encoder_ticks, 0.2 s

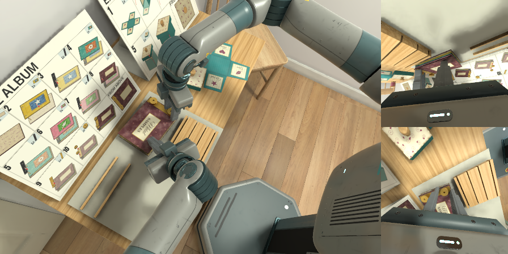R joints 85 23 -89 98 -95 90 -162, 596 -57 50, 0 0 -100, -85 53 0, 35. L joints 72 38 -91 132 -153 75 -106, 587 63 50, 65 -31 -70, 43 90 0, 0. Torso joints 638. Base. Camera 433 277 732, 11 -42 -90, -86 -50 13
3013,2307,1033,3168,964,3067,203,35,2864,2484,1010,3553,307,2905,847,0,638,0,0,2048

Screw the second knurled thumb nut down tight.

3013,2307,1034,3167,965,3067,206,0,2864,2483,1010,3552,309,2905,847,0,638,0,0,2048
